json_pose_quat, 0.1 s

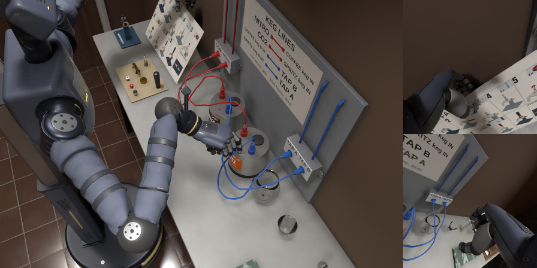R 496 -324 1298, 23 -19 -95, 87 -39 29, 41, tips 15 8 124, 15 85 125, 6 44 74, -10 40 67, -21 39 60. L 594 573 1144, -15 -4 -99, -97 -18 16, 37, tips 15 -21 124, 21 -73 125, 4 -73 126, -12 -74 122, -28 -76 109. Base. Camera 276 -844 2180, 15 55 -82, 96 -27 0
{"right": {"position": [0.496, -0.324, 1.298], "rotation": [0.144, 0.833, 0.532, 0.049], "gripper": 0.041, "thumb": [0.015, 0.008, 0.124], "index": [0.015, 0.085, 0.125], "middle": [0.006, 0.044, 0.074], "ring": [-0.010, 0.040, 0.067], "little": [-0.021, 0.039, 0.060]}, "left": {"position": [0.594, 0.573, 1.144], "rotation": [0.062, 0.767, -0.636, -0.047], "gripper": 0.037, "thumb": [0.015, -0.021, 0.124], "index": [0.021, -0.073, 0.125], "middle": [0.004, -0.073, 0.126], "ring": [-0.012, -0.074, 0.122], "little": [-0.028, -0.076, 0.109]}, "base": [0.000, 0.000, 0.000]}

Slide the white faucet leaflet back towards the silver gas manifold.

{"right": {"middle": [0.006, 0.043, 0.075]}, "left": {"position": [0.592, 0.573, 1.133], "rotation": [0.062, 0.768, -0.636, -0.047], "ring": [-0.013, -0.074, 0.122]}}
